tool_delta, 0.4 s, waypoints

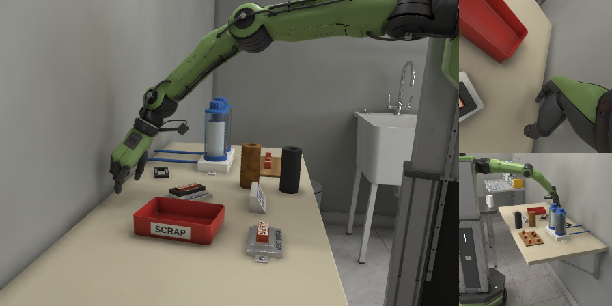R -248 330 970, -22 91 36, -47 23 -86, 37, tips 15 11 124, 15 82 126, 6 44 74, -10 40 66. Base. Camera 376, 1 24 97, 100 -4 0

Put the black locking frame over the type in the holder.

R468363533507526547500t500500500i500500500m500500500r500500500 B500500500
